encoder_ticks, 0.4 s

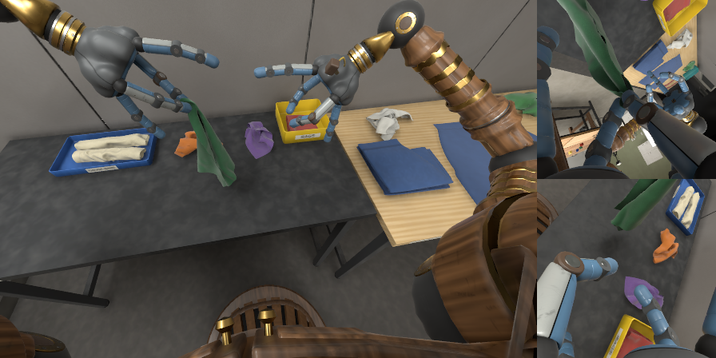R joints 66 75 -65 121 115 -80 62, 563 -162 290, 2 71 -70, 99 -9 -5, 40, tips 0 -30 179, 146 0 157, 0 29 179, -146 0 157. L joints 64 95 -67 120 -52 68 59, 550 107 371, 0 -70 -72, 100 0 0, 0, tips 0 5 181, 116 0 177, 0 -12 183, -115 0 177. Torso joints 263. Base. Head -10 54. Camera 108 -13 648, 58 -10 -81, -17 -99 0
2795,2905,1305,3424,3352,1138,2759,40,0,-30,179,146,0,157,0,29,179,-146,0,157,2772,3127,1281,3411,1458,2826,2715,0,0,5,181,116,0,177,0,-12,183,-115,0,177,263,0,0,2048,1936,2662

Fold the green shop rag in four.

2849,2760,1290,3411,3370,1149,2631,40,0,-30,178,146,0,157,0,29,179,-146,0,157,2726,3243,1298,3358,1475,2898,2752,0,0,-13,171,115,0,177,0,15,167,-115,0,177,263,0,0,2048,1936,2662
